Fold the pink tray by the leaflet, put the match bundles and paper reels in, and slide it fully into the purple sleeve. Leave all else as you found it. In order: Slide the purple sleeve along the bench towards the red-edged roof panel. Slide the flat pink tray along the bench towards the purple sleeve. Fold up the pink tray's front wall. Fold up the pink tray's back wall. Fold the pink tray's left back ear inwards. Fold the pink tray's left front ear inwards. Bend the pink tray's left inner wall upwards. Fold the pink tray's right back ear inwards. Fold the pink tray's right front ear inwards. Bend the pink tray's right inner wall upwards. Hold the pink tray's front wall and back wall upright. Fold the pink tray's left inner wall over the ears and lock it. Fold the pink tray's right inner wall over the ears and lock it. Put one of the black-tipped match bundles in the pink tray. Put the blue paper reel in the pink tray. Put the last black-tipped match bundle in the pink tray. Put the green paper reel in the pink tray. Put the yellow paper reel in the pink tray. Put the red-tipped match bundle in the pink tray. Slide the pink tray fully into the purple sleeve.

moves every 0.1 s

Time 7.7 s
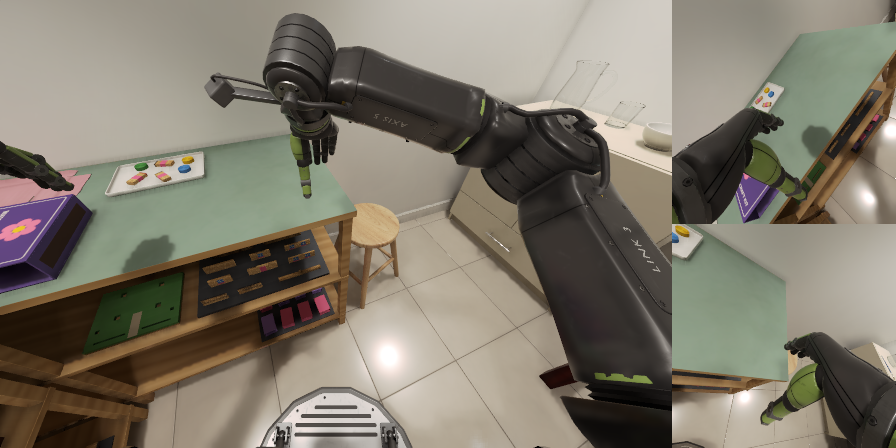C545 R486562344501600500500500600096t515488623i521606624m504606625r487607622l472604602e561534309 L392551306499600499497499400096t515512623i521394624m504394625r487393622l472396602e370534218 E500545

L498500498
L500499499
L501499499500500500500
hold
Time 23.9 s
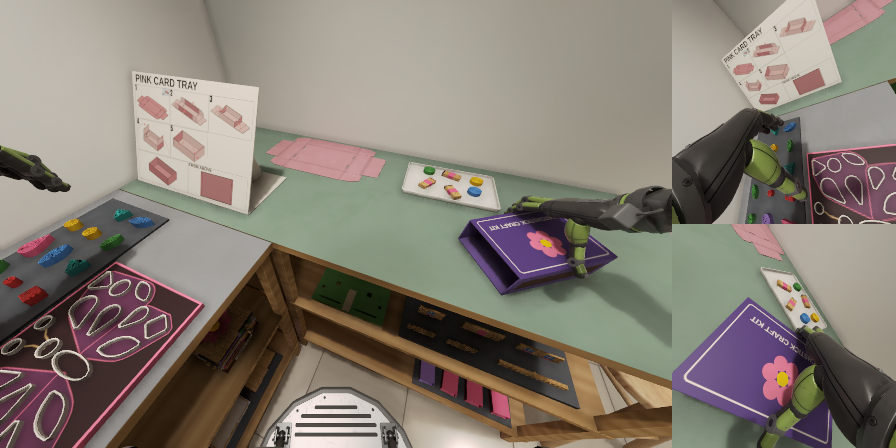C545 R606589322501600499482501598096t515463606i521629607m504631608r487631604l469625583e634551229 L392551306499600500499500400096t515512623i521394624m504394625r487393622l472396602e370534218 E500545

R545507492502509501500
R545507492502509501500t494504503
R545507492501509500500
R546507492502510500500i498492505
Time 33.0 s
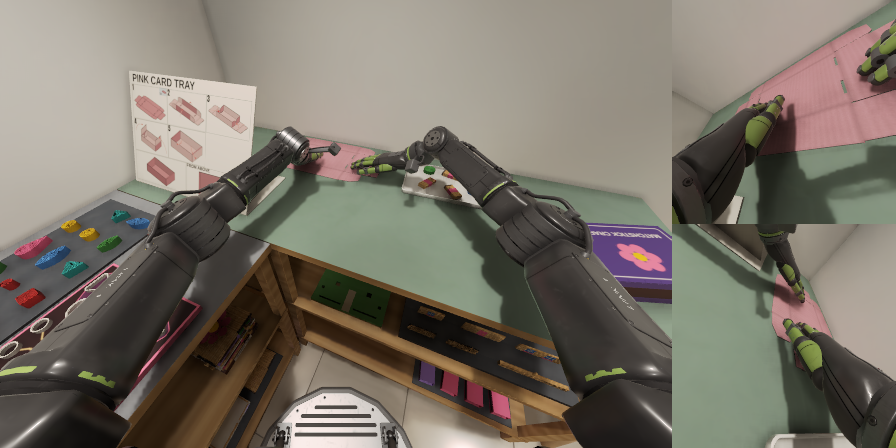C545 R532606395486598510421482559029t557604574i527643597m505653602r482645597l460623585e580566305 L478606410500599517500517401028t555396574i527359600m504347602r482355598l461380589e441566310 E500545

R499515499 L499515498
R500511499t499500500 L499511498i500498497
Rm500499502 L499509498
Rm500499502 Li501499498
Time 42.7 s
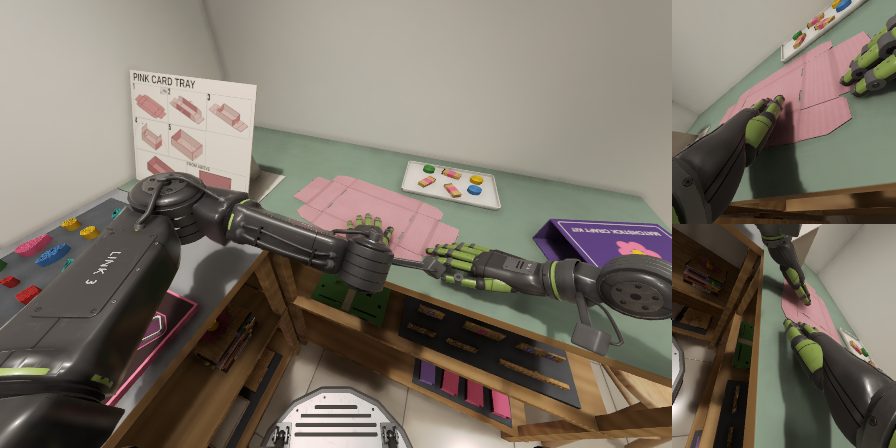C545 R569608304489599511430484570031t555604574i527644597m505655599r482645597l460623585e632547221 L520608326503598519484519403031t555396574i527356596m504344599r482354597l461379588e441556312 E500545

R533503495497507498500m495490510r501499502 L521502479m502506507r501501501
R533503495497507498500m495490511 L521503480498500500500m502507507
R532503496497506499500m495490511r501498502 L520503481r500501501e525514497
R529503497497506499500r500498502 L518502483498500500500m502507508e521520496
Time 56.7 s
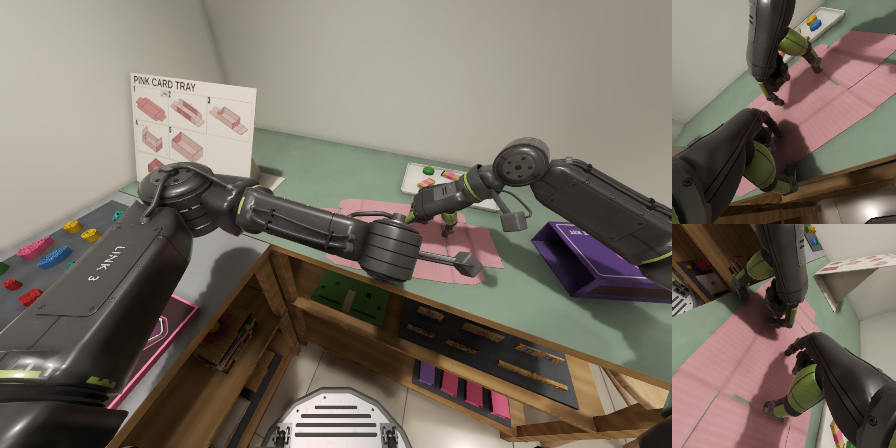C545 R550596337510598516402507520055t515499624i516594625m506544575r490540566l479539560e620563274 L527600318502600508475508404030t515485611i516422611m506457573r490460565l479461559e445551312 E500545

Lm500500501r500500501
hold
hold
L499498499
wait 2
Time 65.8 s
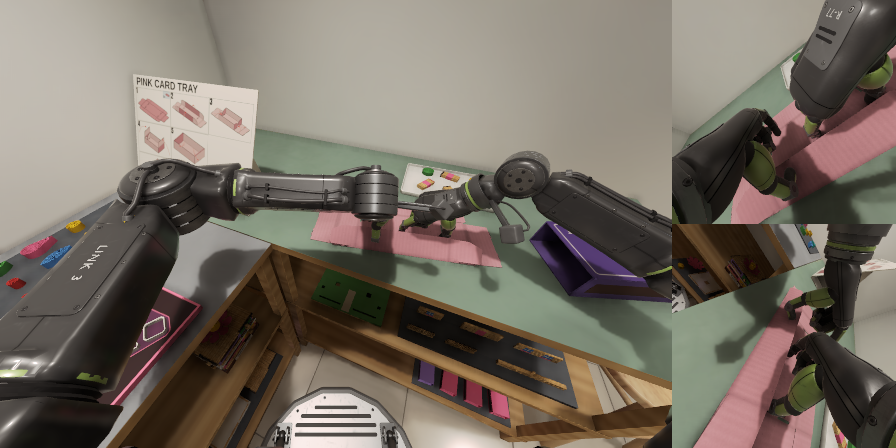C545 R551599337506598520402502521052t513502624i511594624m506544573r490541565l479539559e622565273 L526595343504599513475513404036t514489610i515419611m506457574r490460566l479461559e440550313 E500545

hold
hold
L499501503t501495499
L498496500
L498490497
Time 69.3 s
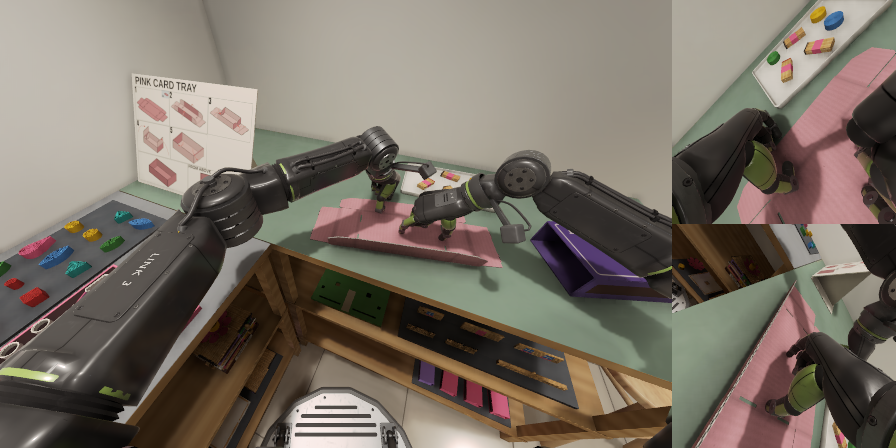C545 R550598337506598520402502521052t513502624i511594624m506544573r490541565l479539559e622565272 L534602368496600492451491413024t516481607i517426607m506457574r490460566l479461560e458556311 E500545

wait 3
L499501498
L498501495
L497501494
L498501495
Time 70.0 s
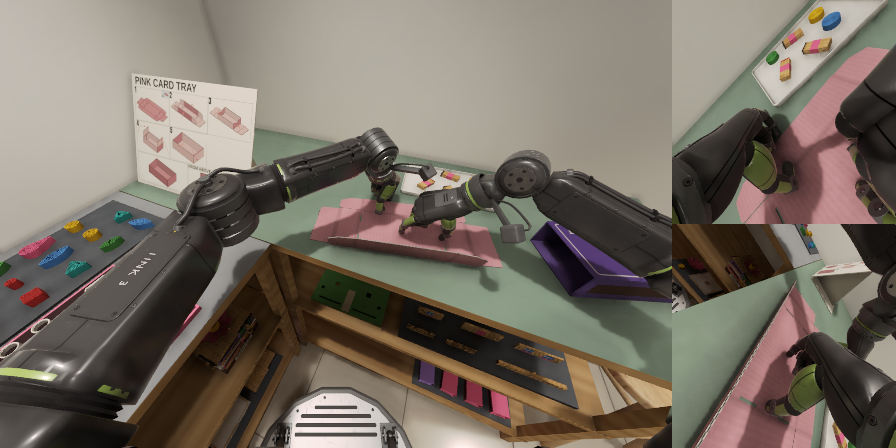C545 R550598337506598520402502520052t513502624i511594624m506544573r490541565l479539559e622565272 L534602366496600493451492413026t516481607i516423608m506457574r490460566l479461560e456556312 E500545

L498501495
Li500504500
L499502497i500507500
Li501508499
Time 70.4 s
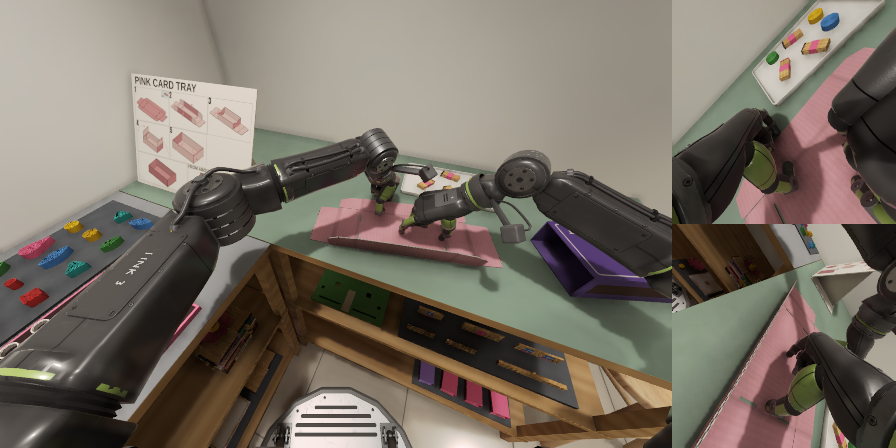C545 R550598337506598520402502520052t513502624i511594624m506544573r490541565l479539559e622565272 L533601365496600493451492413028t516481607i515420609m506457574r490460566l479461560e455555312 E500545

Li501509499
Li501511498
hold
Li502512497
Li502513497
L499502497i502514496
L499501495i502514496
L499498495i502515496
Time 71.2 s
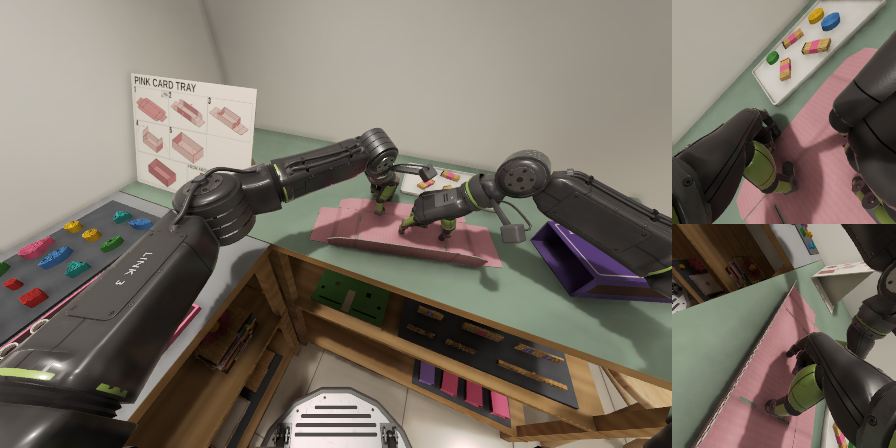C545 R550598336506598520402502520052t513502624i512594624m506544573r490541565l479539559e622565272 L533601365496600493451492413027t516481607i516421609m506457574r490460566l479461560e455555312 E500545

L499495495i502516495
L500492495
R502517499 L500492494i503516494
L500491493i503517494
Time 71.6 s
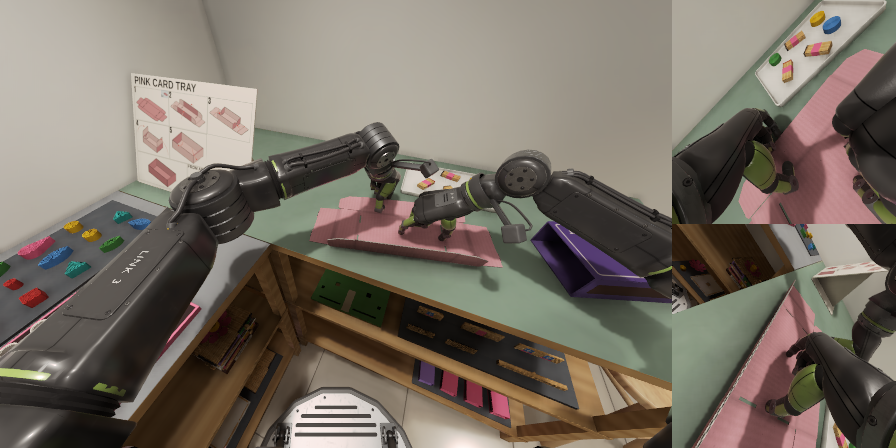C545 R550598336506598520402502520052t513502624i512594624m506544573r490541565l479539559e622565272 L533599364496600493451492413026t516481607i516422609m506457574r490460566l479461560e455554311 E500545

L500491492
L500492490i503517494
L500494489i503516494e496491500
L500497490e497488500
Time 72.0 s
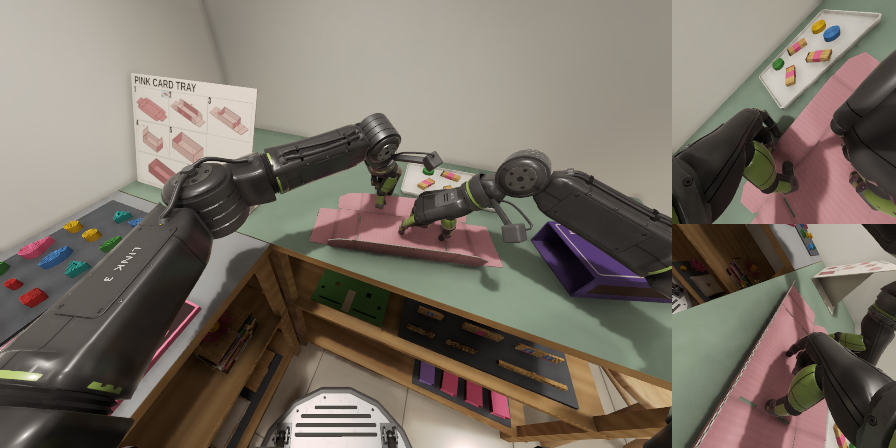C545 R550598336505598520402502520052t514502624i512594624m506544573r490541565l479539559e622565272 L533594363497600493452493413024t516481607i517427605m506457574r490460566l479461560e453550312 E500545

L500499491e498493500
L499502493i501509500e498495500
Li500504501e499498500
Li499500502
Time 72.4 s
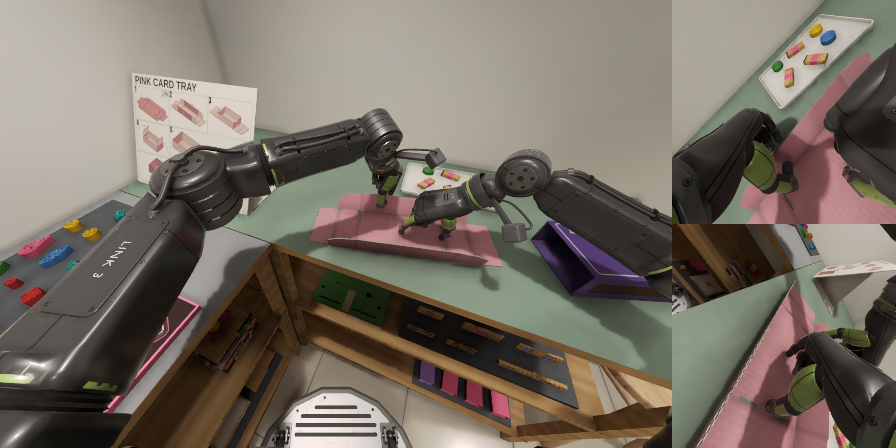C545 R550598337506598520402502520052t513502624i512595624m506544573r490541565l479539559e622565272 L533592361497600493451492413018t516481607i519438601m506457574r490460566l479461560e452547312 E500545

Li499497504
Li498495505
Li498493506
Li498492507
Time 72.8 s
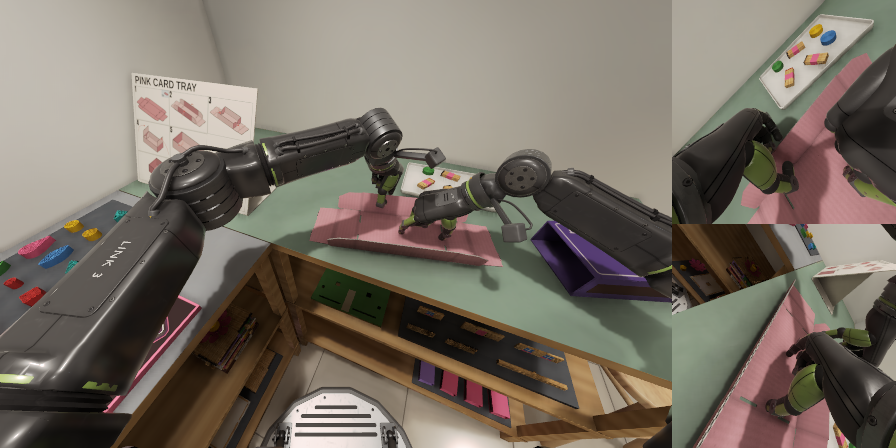C545 R550598337506598520402502520052t513502624i512595624m506544573r490541565l479539559e622565272 L533592361497600493451492413021t516481607i518432603m506457574r490460566l479461560e452547312 E500545

L502506504i498492507
L505505511i498495505
L502507515
L495511517i500501499
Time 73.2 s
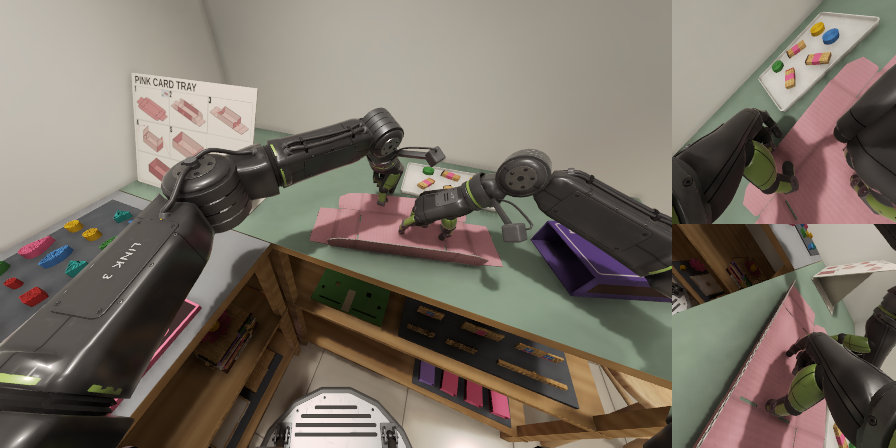C545 R550598337506598520402502520052t513503624i512595624m506544573r490541565l479539559e622565272 L534593365496600492451491413026t516481607i516423611m506457574r490460566l479461560e456548312 E500545

L490514514i501502498
L489514508499500501500i501502498
L489512502498500501500
L491507498498500501500i500500499
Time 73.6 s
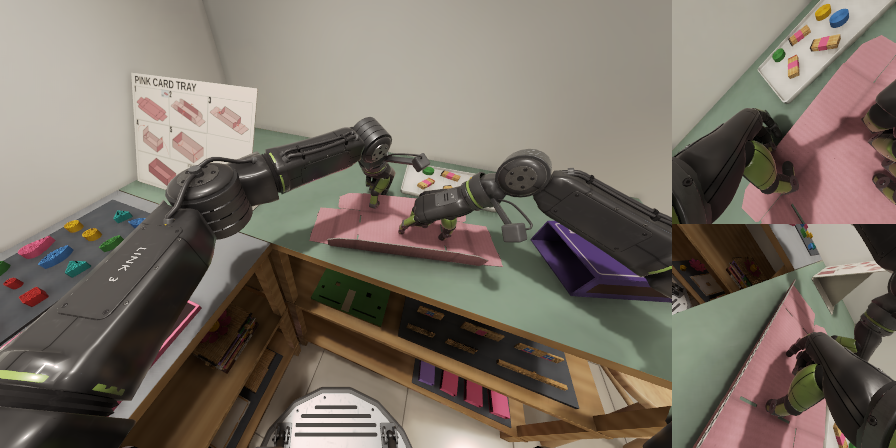C545 R550598337506598520402502520052t513502624i512595624m506544573r490541565l479539559e622565272 L529599368495599491451489414025t516481607i517426608m506457574r490460566l479461560e454552312 E500545

L493502494498500501500
L494499491498500501500
L495496491498500501500
L497492493
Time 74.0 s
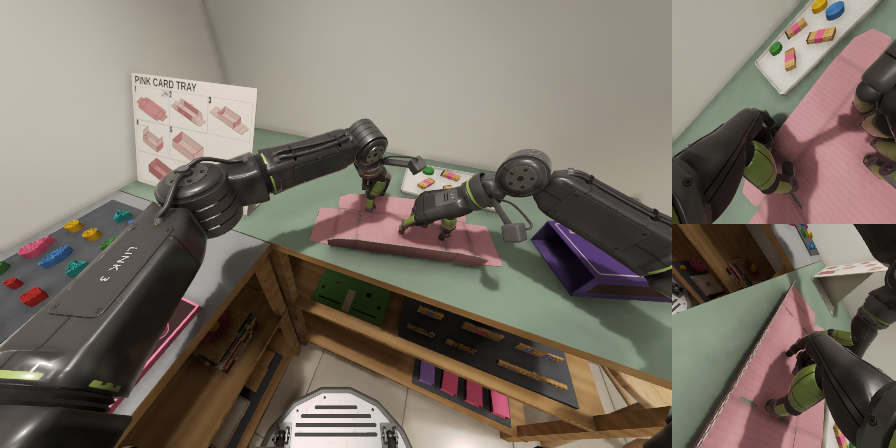C545 R550598337506598520402502520052t513502624i512595624m506544573r490541565l479539559e622565272 L527599364493599488451486414025t516481607i516425608m506457574r490460566l479461560e451551312 E500545

L498488492
L497486489
L497488485
L496491483
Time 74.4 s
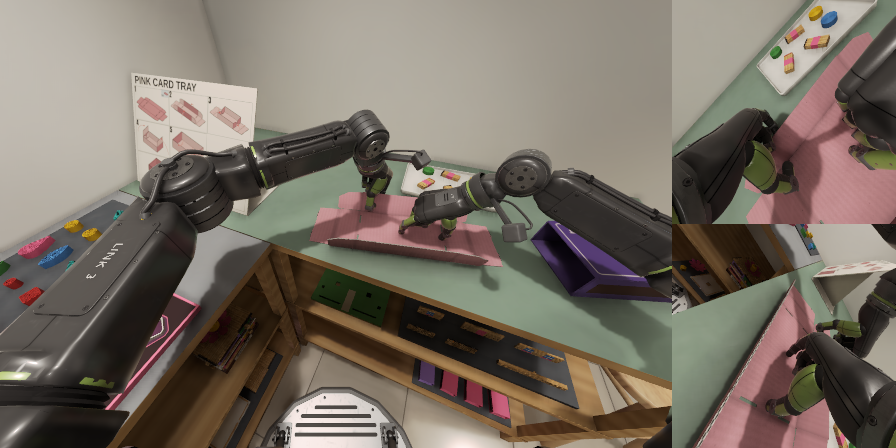C545 R550598337506598520402502520052t513502624i512595624m506544573r490541565l479539559e622565272 L526594359493599488451486414025t516481607i516424608m506457574r490460566l479461560e447549312 E500545

L496495482i500503499
L496499481e489496500
L496503482e490497500
L496506485i500504499e492500500
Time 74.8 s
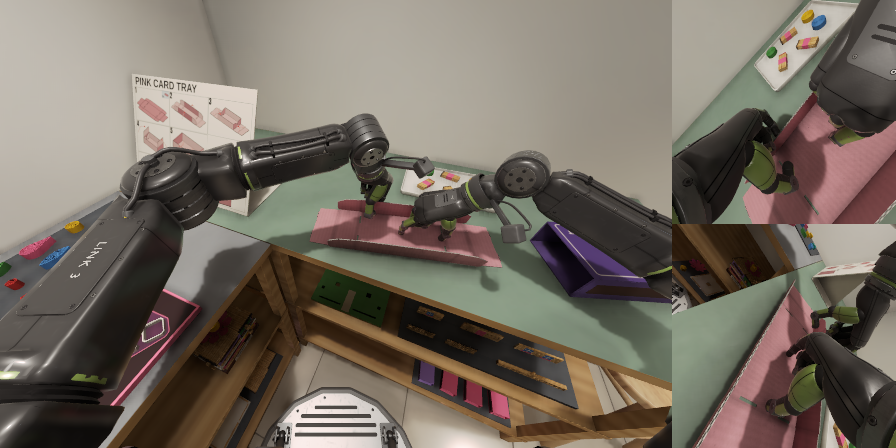C545 R550599337506598520402502520052t513502624i512595624m506544573r490541565l479539559e622565272 L524593351493599488451486414026t516481607i516423608m506457574r490460566l479461560e442548312 E500545

L497508488i501505499e494503500
L497508490e495504500
L497508493i501505499e496503500
L498507496
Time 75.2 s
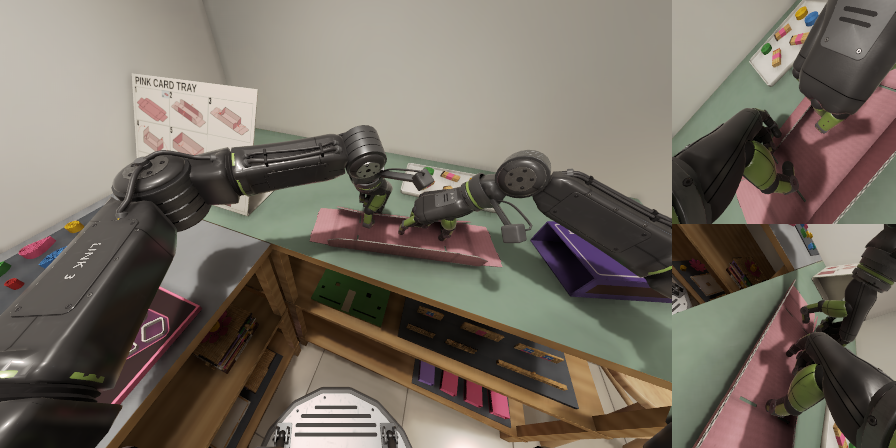C545 R550598337506598520402502520052t513502624i512595624m506544573r490541565l479539559e622565272 L523596347494599488451487414025t516481607i516424607m506457574r490460566l479461560e440548312 E500545

L499506497
L499506497i500505500
hold
Li500506501
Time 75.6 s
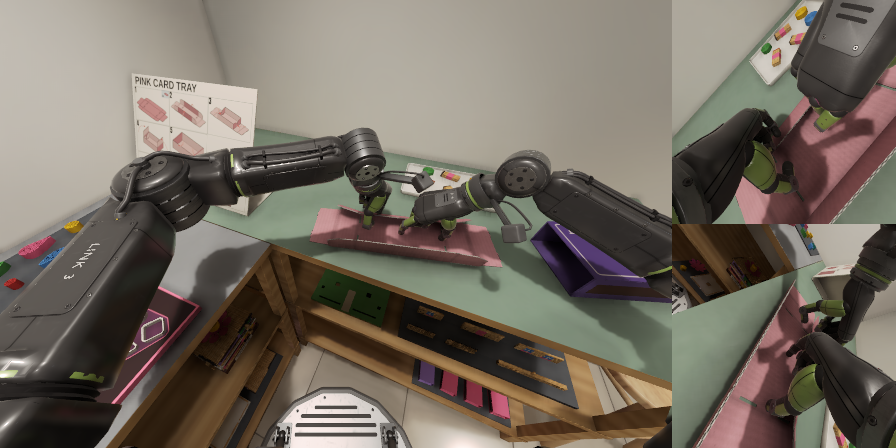C545 R550598337506598520402502520052t513502624i512595624m506544573r490541565l479539559e622565272 L523596346494599489451487414025t516481607i516424607m506457574r490460566l479461560e439548312 E500545

hold
Li501507501
hold
L499502500i501507500
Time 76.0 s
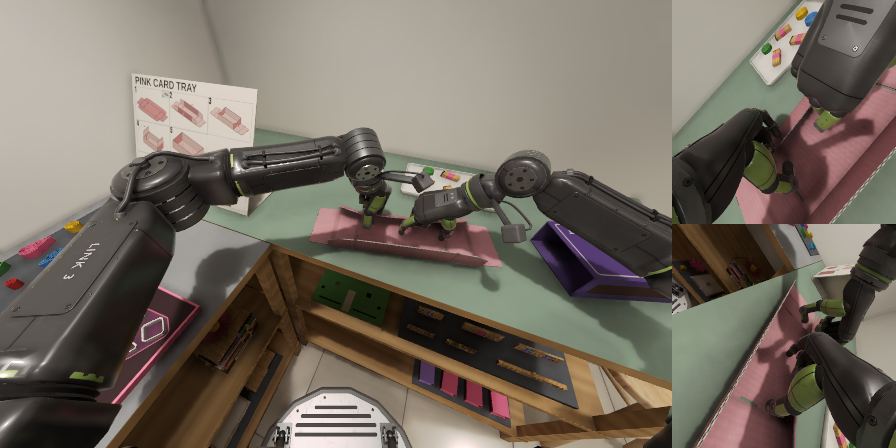C545 R550598337506598520402502520052t513502624i512595624m506544573r490541565l479539559e622565272 L523596346494599489451487414025t516481607i516424607m506457574r490460566l479461560e439548312 E500545

L499498502i501507500
L500493504
L501488507
L501482507
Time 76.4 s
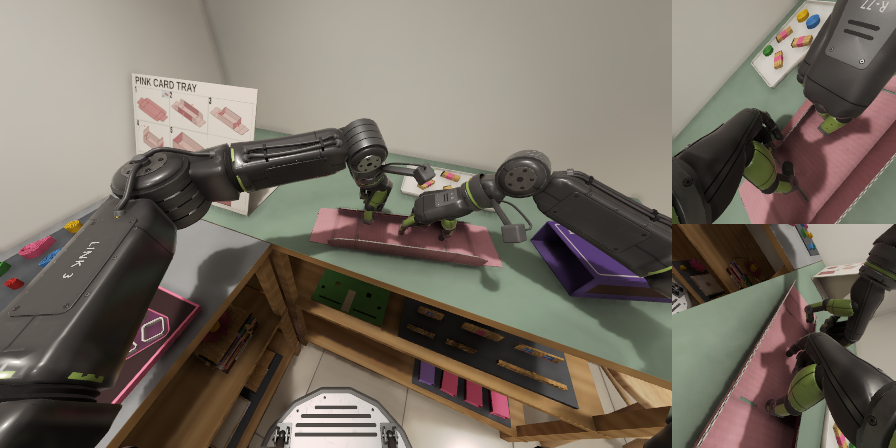C545 R550598337506598520402502520052t513502624i512595624m506544573r490541565l479539559e622565272 L524593348493599488451486414022t516481607i517430608m506457574r490460566l479461560e441547312 E500545

L500478503i500500499
L497478503501504499500t500503500i499496500
L494482505501509498500t500501500
L488488510502513498500t499505502i498491502
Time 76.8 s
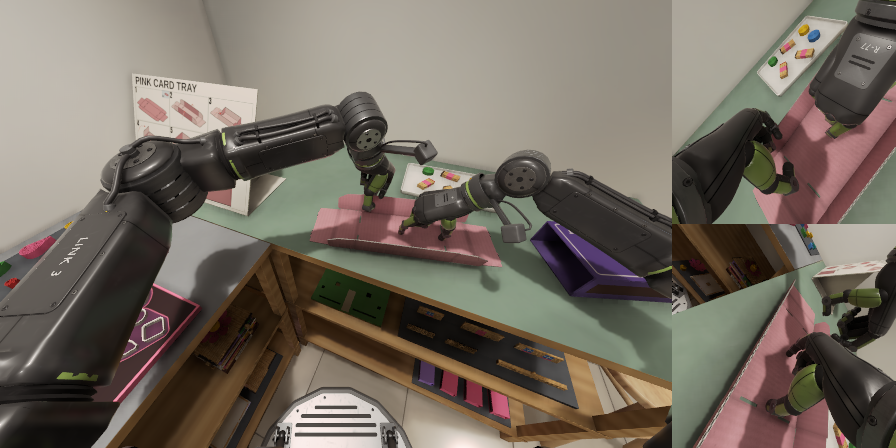C545 R550598337506598520402502520052t513502624i512595624m506544573r490541565l479539559e622565272 L523584349494599489445487417025t516482607i517427608m506457574r490460566l479461560e440544312 E500545

L483496514502514498500t500501500i500496500
L480500516502513498500t499505504i499492505
L479501516501513498500i499496504
L479501516501513498500t499506508i499496507e482506497
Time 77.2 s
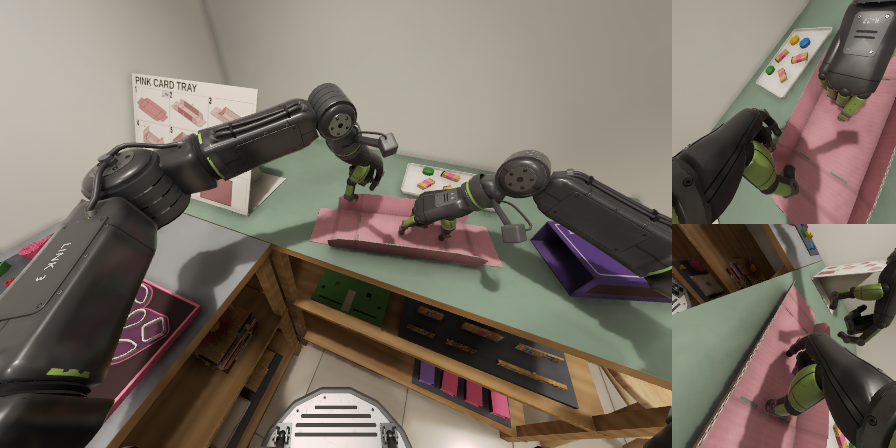C545 R550598337506598520402502520052t513502624i512595624m506544573r490541565l479539559e622565272 L515582355494600493429491430034t515486610i515419612m506457574r490460566l479461560e432547311 E500545

L480501516502514497500t500504504i500498503
L480501516502514498500t500506508i500497507
L479501516502513498500t500503505i500497504
L479500516502513498500t500504507i500497508
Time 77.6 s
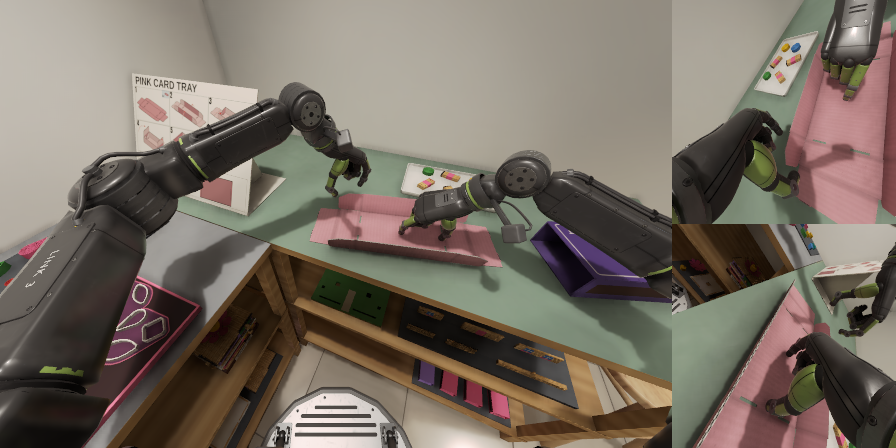C545 R550598337506598520402502520052t513502624i512595624m506544573r490541565l479539559e622565272 L508582361497600497417495444041t515492618i515415618m506457574r490460566l479461560e426550310 E500545

L480501515501514498500t500503505i500498504
L482504514501513498500t501504504i500494505
L485509512501511498500t500503502i500495502
L490517508501507499500t500502501
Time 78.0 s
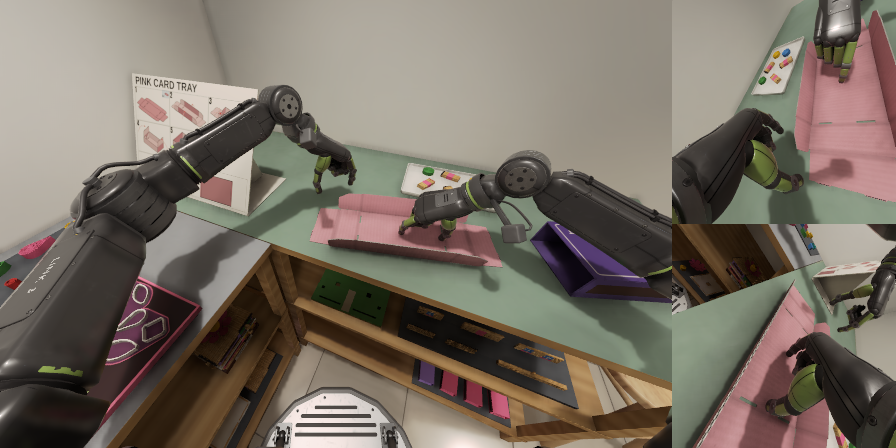C545 R550598337506598520402502520052t513502624i512595624m506544573r490541565l479539559e622565272 L499584367500600499407500463050t516497624i515408625m506457574r490460566l479461560e425554310 E500545

L495526504
L496521493t500501500
L494509479e478505493
L494501473e474499491
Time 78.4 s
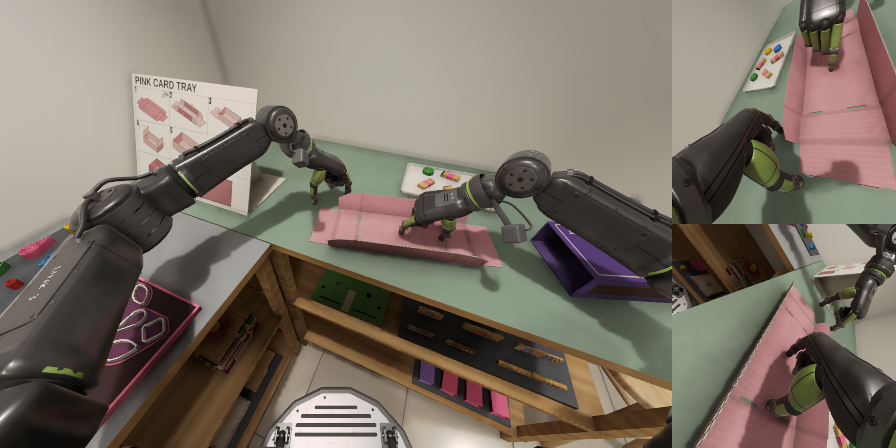C545 R550598336506598520402502520052t513502624i512595624m506544573r490541565l479539559e622565272 L497592364500600500406500465051t515498624i515408625m506457574r490460566l479461560e419559308 E500545

L498500473
L504501475
L510501478
L516500482
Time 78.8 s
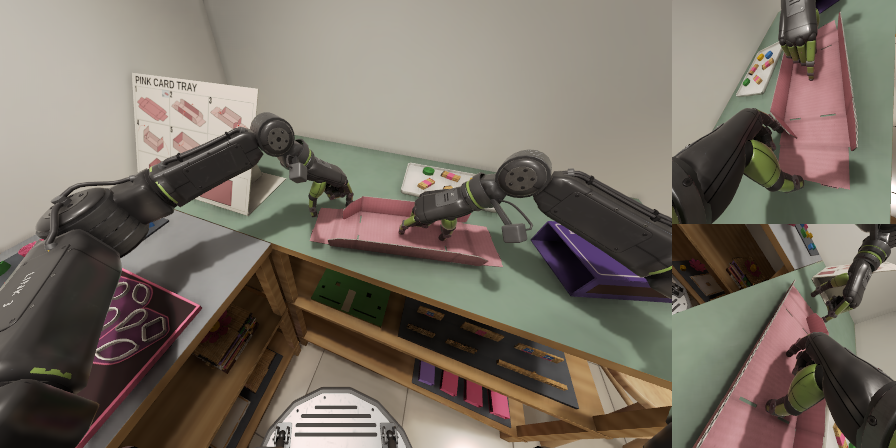C545 R551598337506598520402502520052t513502624i512594624m506544573r490541565l479539559e622565272 L498591352500600500406500465052t515499624i515408625m506457574r490460566l479461560e413558306 E500545

L521500486
L523500491i501500500
L523501497
L521501503
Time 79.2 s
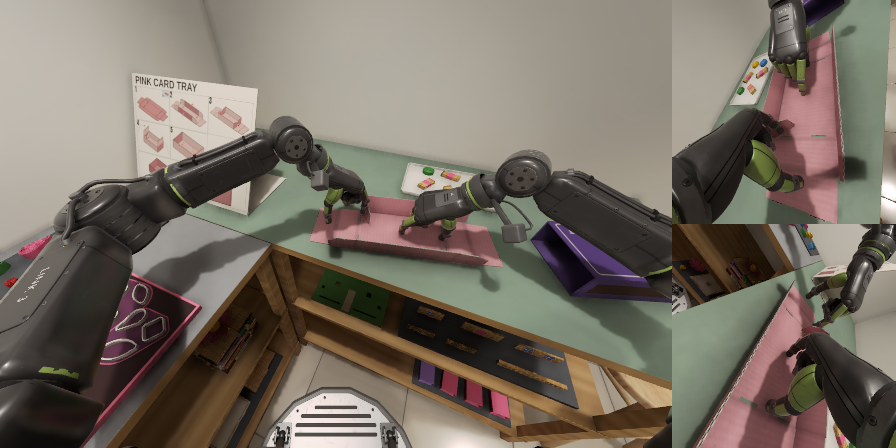C545 R550598337506598520402502520052t513502624i512594624m506544573r490541565l479539559e622565272 L507592348500600500406500465051t515499624i515408625m506457574r490460566l479461560e419558308 E500545

L519500507
L515500508
L511500508
L506500507
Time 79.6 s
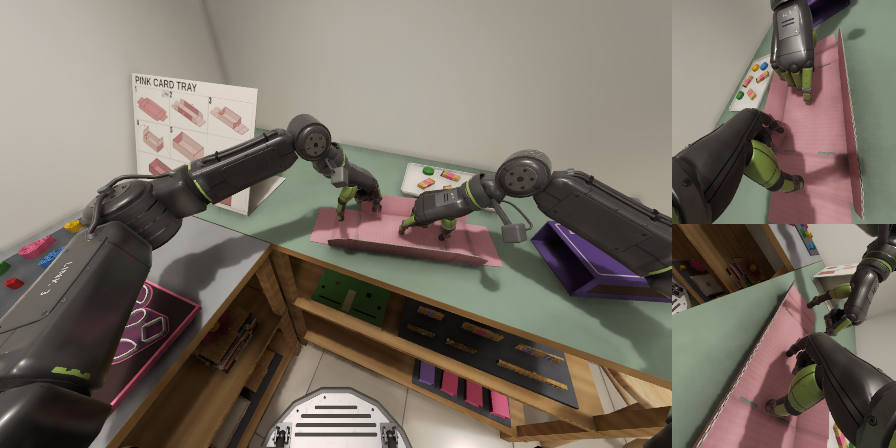C545 R550598337506598520402502520052t513502624i512595624m506544573r490541565l479539559e622565272 L514591350500600500406500465051t515499624i515408625m506457574r490460566l479461560e426558310 E500545

hold
hold
hold
hold
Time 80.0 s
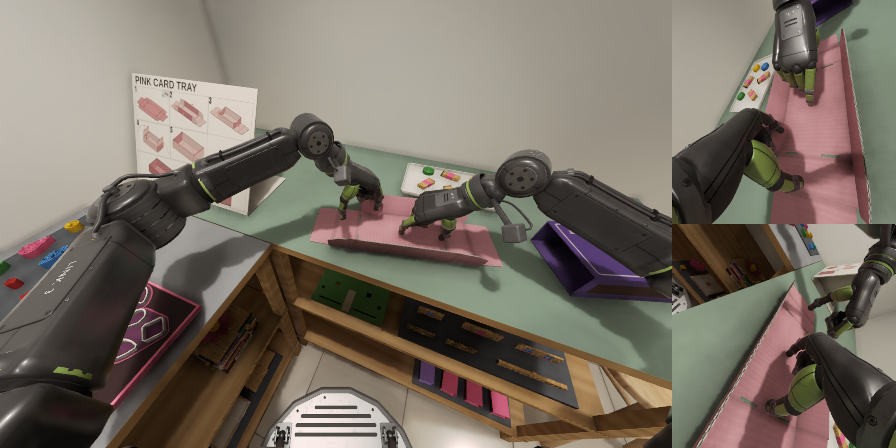C545 R550598337506598520402502520052t513502624i512595624m506544573r490541565l479539559e622565272 L515591351500600500406500465051t515499624i516408625m506457574r490460566l479461560e426558311 E500545

L499501502
L500502503
L500502503i499500500
hold
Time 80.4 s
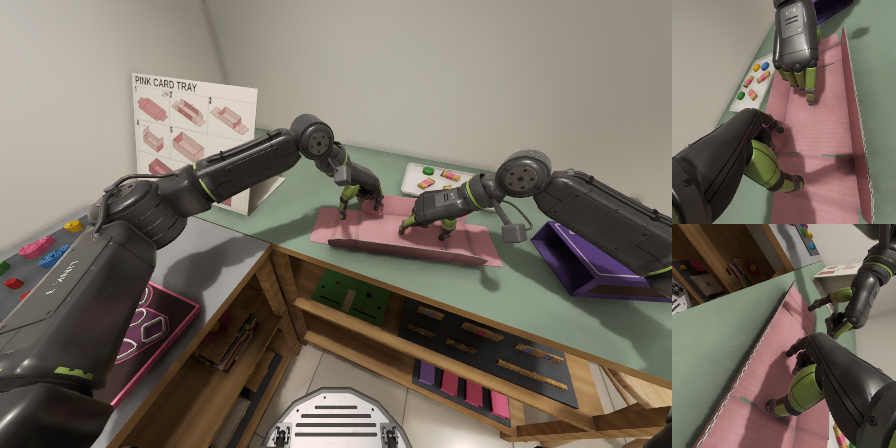C545 R550598337506598520402502520052t513502624i512595624m506544573r490541565l479539559e622565272 L515592351500600500406500465051t515499624i515408625m506457574r490460566l479461560e427558311 E500545

Li499499500
hold
hold
hold
hold
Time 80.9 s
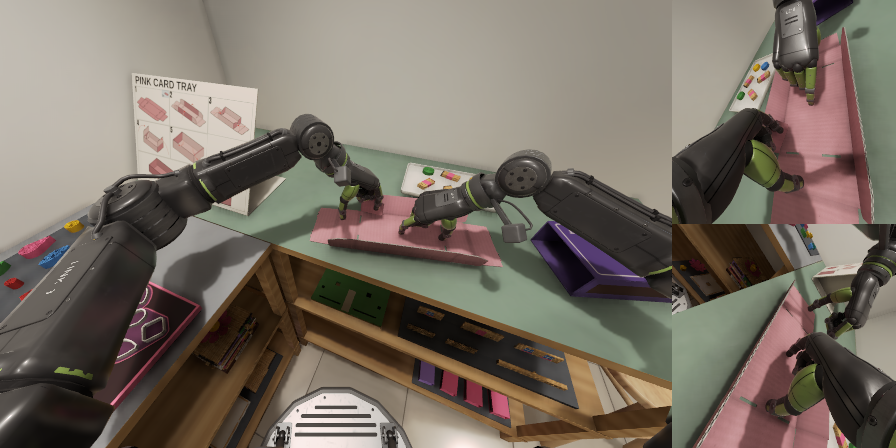C545 R550598337506598520402502520052t513502624i512595624m506544573r490541565l479539559e622565272 L515592351500600500406500465052t515499624i515408625m506457574r490460566l479461560e427558311 E500545

L499499501
L495494498
L490487494
L486481494e487489497
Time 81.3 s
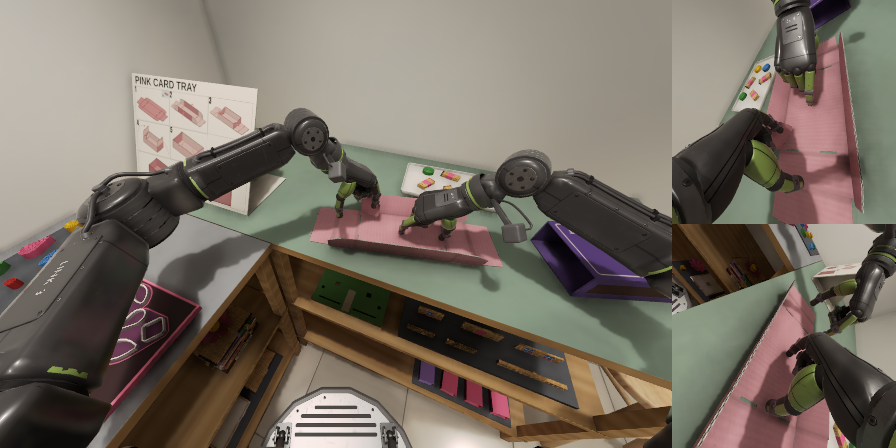C545 R550598337506598520402502520052t513502624i512595624m506544573r490541565l479539559e622565272 L513589350500600500406500465052t515499624i515407625m506457574r490460566l479461560e424557310 E500545

L484479493500501500500e486487497
L480485486500506501500e482492495
L476495476499511503500
L471500469499515504500
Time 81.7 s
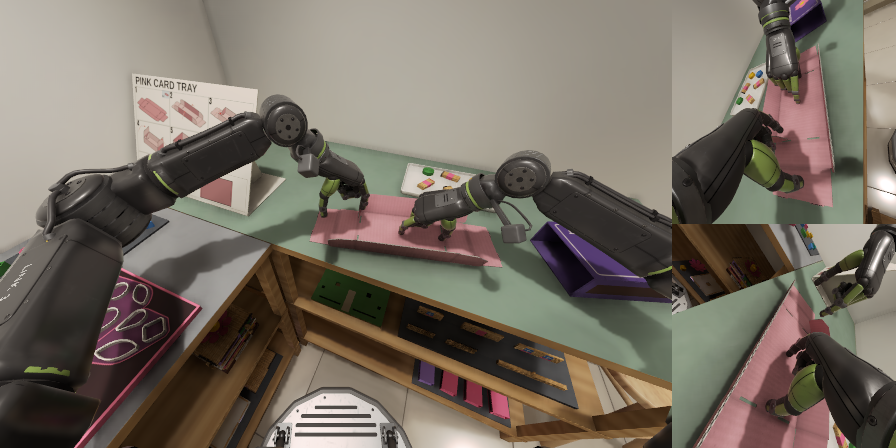C545 R550598337506598520402502520052t513502624i512595624m506544573r490541565l479539559e622565272 L503583341497600500403497476052t515499624i515407625m506457574r490460566l479461560e416554307 E500545

L467501465498517505500
L466502464498518505500
L469506467499517505500
L480516478499511503500
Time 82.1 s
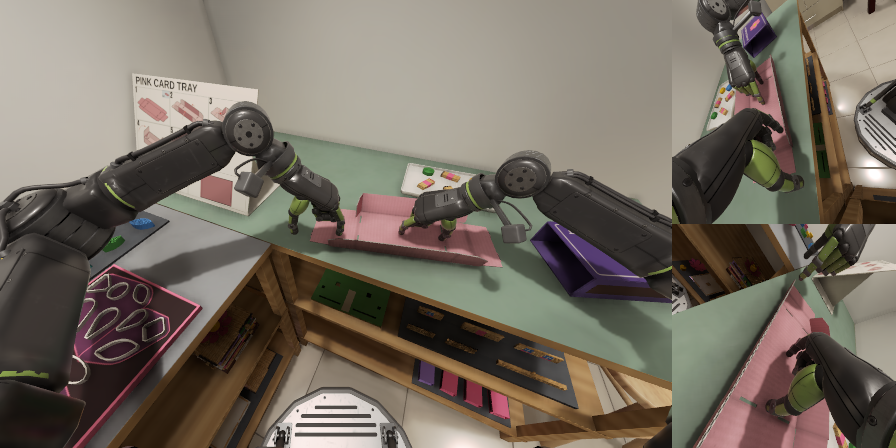C545 R551598337506598520402502520052t513502624i512594624m506544573r490541565l479539559e622565272 L489585326491600501400491500052t515499624i515407625m506457574r490460566l479461560e405556302 E500545

L490525492498505502500
R501518499 L498520511e502507501
L504508527e511498507
R502518500 L508501530e517497510
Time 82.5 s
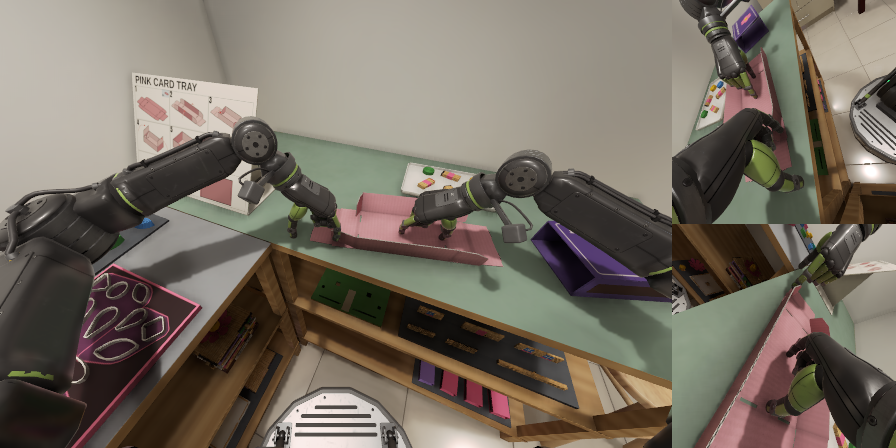C545 R550598337506598520402502520052t513502624i512594624m506544573r490541565l479539559e622565272 L488591330489599500401489503052t515499624i515407625m506457574r490460566l479461560e405558302 E500545

L511500527i501501500
L515500523
L519501518
L523501512
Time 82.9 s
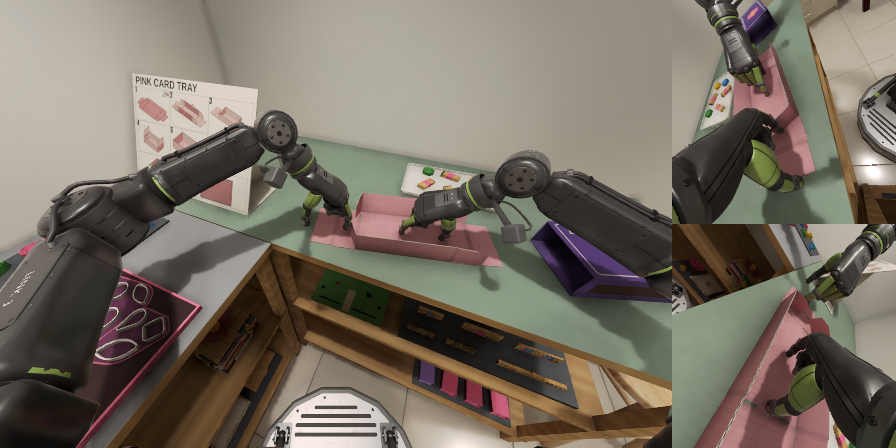C545 R550598337506598520402502520052t513502624i512594624m506544573r490541565l479539559e622565272 L496591340489599500401489503051t515499624i516409625m506457574r490460566l479461560e414558307 E500545

L526500506i499499500
L525500500
L521500495
L517500491
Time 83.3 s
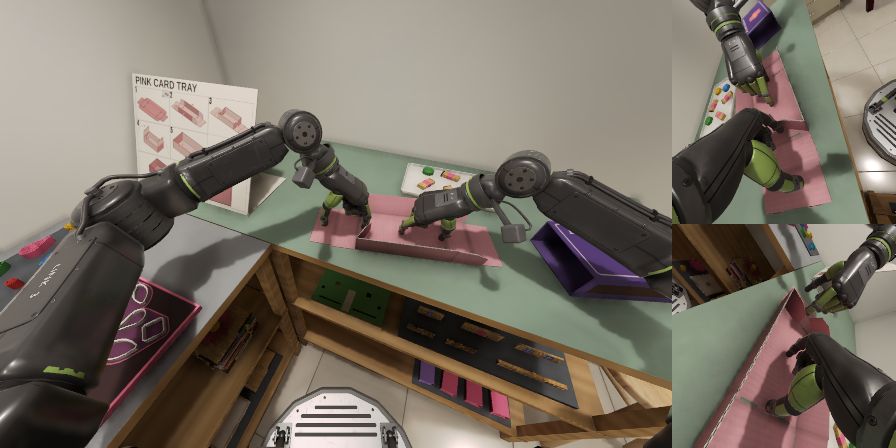C545 R550598337506598520402502520052t513502624i512594624m506544573r490541565l479539559e622565272 L506591339489599500401489503051t515499624i515408626m506457574r490460566l479461560e422557309 E500545

L514500489
L510501490
L506501491
hold
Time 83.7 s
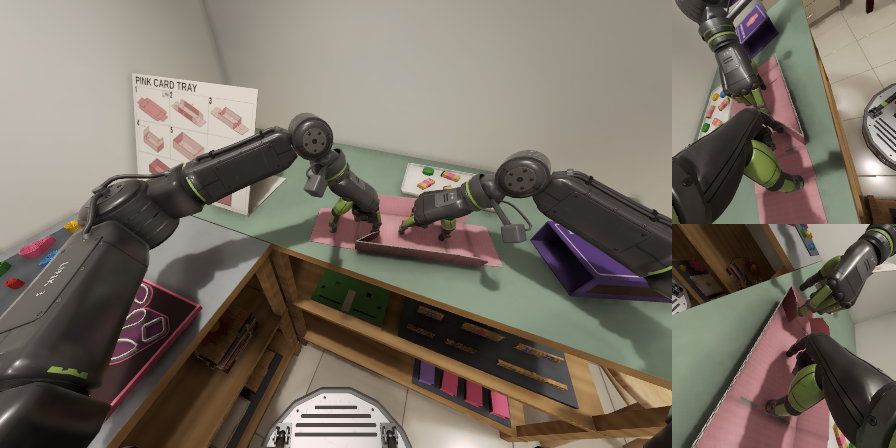C545 R550598337506598520402502520052t513502624i512594624m506544573r490541565l479539559e622565272 L510591334489599500401489503051t515499624i515408625m506457574r490460566l479461560e424557310 E500545

hold
hold
L500500501
hold
hold
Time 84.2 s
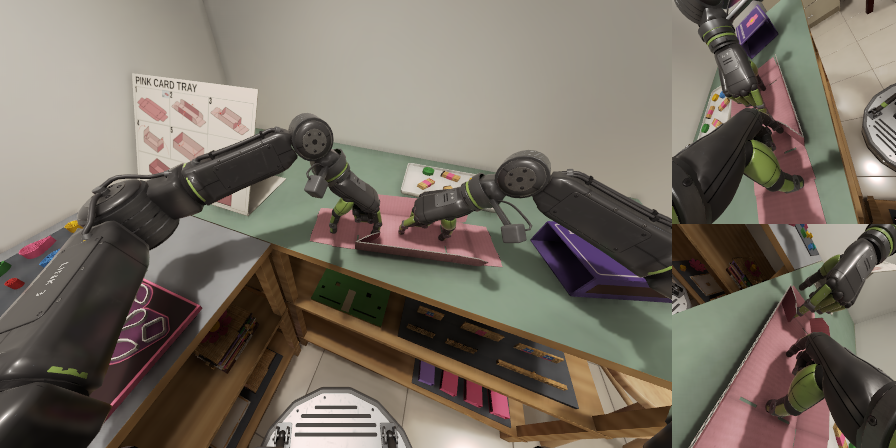C545 R550598337506598520402502520052t513502624i512594624m506544573r490541565l479539559e622565272 L510591334489599500401489503051t515499624i515408625m506457574r490460566l479461560e424557310 E500545

L498497504
L495490509
L492483513e499489500
L489479513e498486500
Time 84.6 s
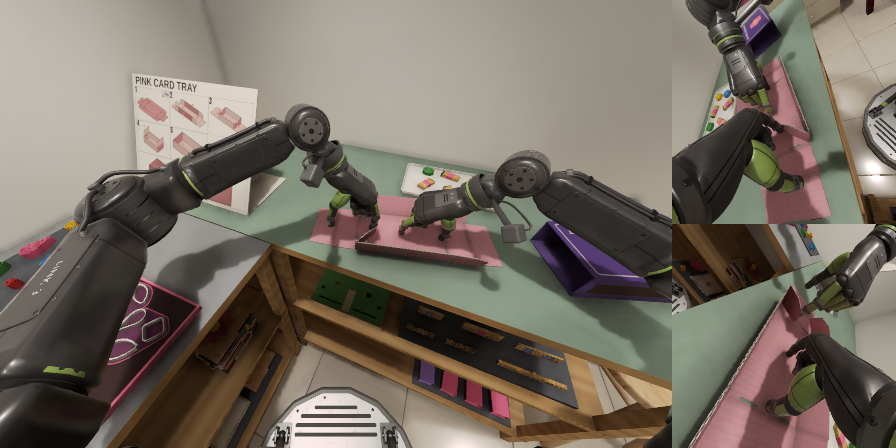C545 R550598337506598520402502520052t513502624i512594624m506544573r490541565l479539559e622565272 L509588336489599500401489503051t515499624i515408625m506457574r490460566l479461560e424555310 E500545

L486483514500500499500t500497500i501502500e495491499
L484495517500500497500t500491501i501509501m500500498r500500498l500500498e491501498
L482504518500500496500t500497498i500504496m500499500r500500499l501500500
L482506518500500496500t500495498i500503500m500500501l501500500
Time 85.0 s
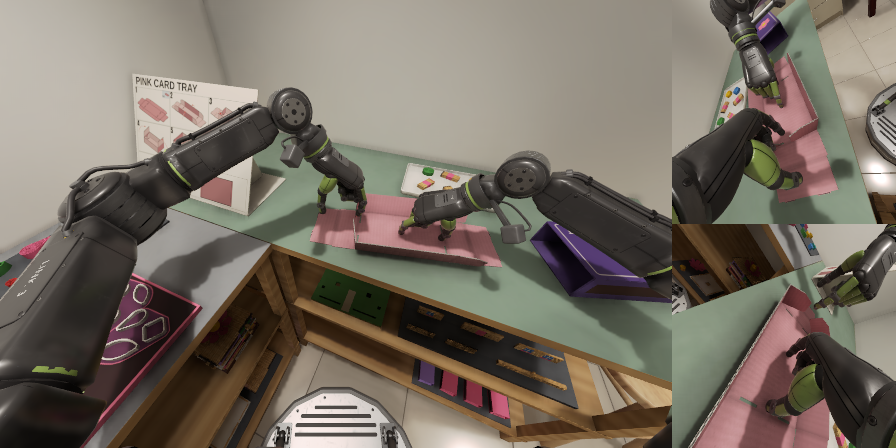C545 R550598337506598520402502520052t513502624i512594624m506544573r490541565l479539559e622565272 L502583343493600501400493503042t515493625i515414625m506456573r490460565l479461559e421554309 E500545

L483507518499500496500t500491499i500508500m500500499r500500499l500500499
L485511516499500495500t500500497i500501494m500501500r500500501l500500501
L487515513500500495500t500501493i500500492l500500501
L489518511500500496500i500497492m500500501
